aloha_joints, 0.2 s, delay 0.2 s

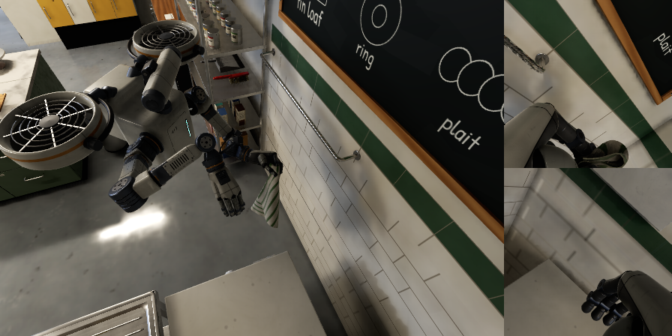R joints 124 49 -95 111 -110 103 -93, 471 -223 1344, 14 -9 -99, 81 -55 17, 47, tips 15 15 124, 21 78 125, 4 78 126, -13 78 122, -28 80 109. L joints 35 7 -44 114 -31 -66 136, 548 -26 1313, 75 -66 1, -66 -75 1, 0, tips 16 -37 125, 22 -51 126, 8 -49 125, -12 -47 122, -28 -49 110. Torso joints 753. Camera 695 -573 2082, -25 55 -80, 91 42 0
[0.615, 0.124, -0.771, 1.993, -0.533, -1.159, 2.378, 0.00, 0.016, -0.037, 0.125, 0.022, -0.051, 0.126, 0.008, -0.049, 0.125, -0.012, -0.047, 0.122, -0.028, -0.049, 0.110, 2.164, 0.861, -1.664, 1.931, -1.916, 1.795, -1.626, 0.49, 0.015, 0.015, 0.124, 0.021, 0.078, 0.125, 0.004, 0.078, 0.126, -0.013, 0.078, 0.122, -0.028, 0.080, 0.109, 0.753]

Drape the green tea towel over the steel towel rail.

[0.667, 0.270, -0.591, 2.184, -0.326, -1.301, 2.250, 0.00, 0.020, -0.076, 0.106, 0.018, -0.028, 0.115, 0.005, -0.039, 0.120, -0.012, -0.048, 0.122, -0.028, -0.049, 0.110, 2.212, 1.249, -1.660, 2.158, -1.941, 1.748, -1.837, 0.50, 0.015, 0.016, 0.124, 0.021, 0.078, 0.125, 0.004, 0.078, 0.126, -0.013, 0.078, 0.122, -0.028, 0.080, 0.109, 0.753]
